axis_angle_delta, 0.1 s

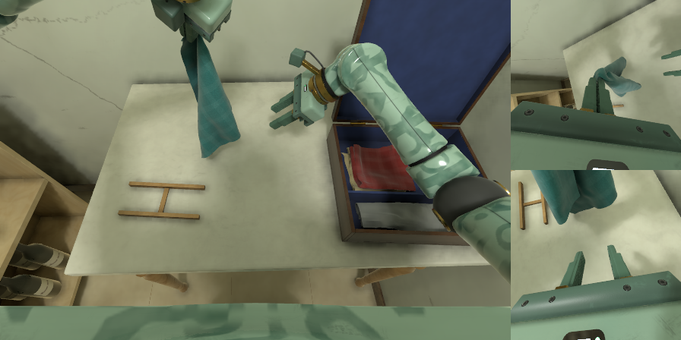R 558 -50 132, 14 66 -74, 99 -10 10, 40. L 538 109 347, 54 22 -81, -41 -78 -48, 2. Base. Head 0 58. Camera 133 0 567, 53 0 -85, 0 -100 0

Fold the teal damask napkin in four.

right position: 0.0 0.0 0.0; rotation: -0.58 -0.80 0.15 0.1
left position: -0.1 0.0 0.0; rotation: 0.41 0.09 -0.91 6.1; gripper: 0.4
base: 0.0 0.0 0.0
